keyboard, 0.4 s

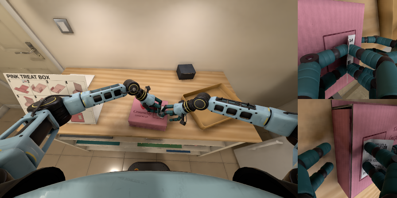R 112 569 285, -58 81 9, -80 -58 12, 50, tips 19 -33 131, 19 34 131, -19 34 131, -19 -32 131. L 55 539 311, 63 77 -10, 76 -64 -12, 0, tips 19 6 127, 19 -5 127, -19 -5 128, -19 5 128. Base. Head 0 54. Camera 617, 0 81 58, 100 0 0

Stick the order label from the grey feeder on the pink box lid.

R> d4 r9 w19 x3 index 0 0 -1 middle 0 0 -1 L> index 0 -1 1 middle 0 0 -1 ring 0 -1 -1
